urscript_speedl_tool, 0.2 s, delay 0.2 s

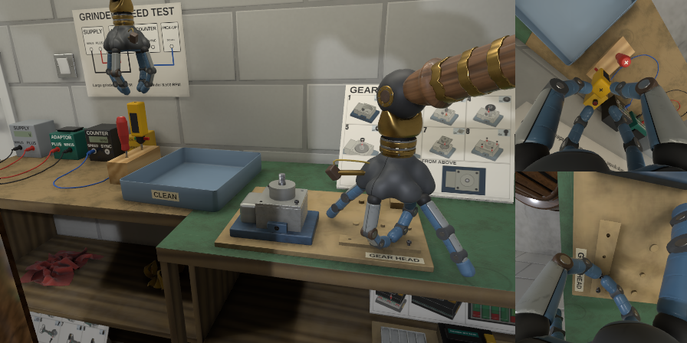R 237 373 621, 0 100 0, 79 0 62, 6, tips 0 -13 162, 142 0 161, 0 13 162, -142 0 161. L -392 120 1171, 0 100 0, -27 0 -96, 52, tips 0 36 179, 36 0 179, 0 -35 178, -35 0 179. Base. Camera 1251, -1 33 94, 100 4 0

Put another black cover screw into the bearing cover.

speedl(in_tool([0.001, -0.001, -0.068, 0.00, 0.00, 0.00]), a=5) # right
rq_move(246) # right
set_thumb([0.000, 0.000, 0.000]) # right
set_index([0.000, 0.000, 0.000]) # right
set_middle([0.000, 0.000, 0.000]) # right
set_ring([0.000, 0.000, 0.000]) # right
speedl(in_tool([0.000, 0.000, 0.000, 0.00, 0.00, 0.00]), a=5) # left
rq_move(187) # left
set_thumb([0.000, 0.000, 0.000]) # left
set_index([0.000, 0.000, 0.000]) # left
set_middle([0.000, 0.000, 0.000]) # left
set_ring([0.000, 0.000, 0.000]) # left
set_base([0.000, 0.000, 0.00])
